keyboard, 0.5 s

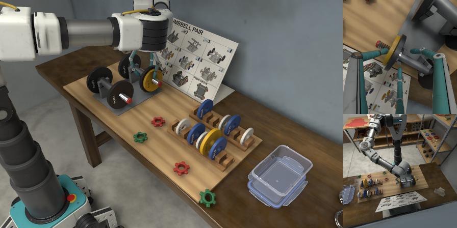R -108 677 1052, 0 100 -1, -70 1 71, 72, tips 0 -44 199, 36 21 200, -36 21 199. Base. Camera 797, 0 66 75, 100 0 0

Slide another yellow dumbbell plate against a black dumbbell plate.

> d2 s3 x3 thumb 0 1 1
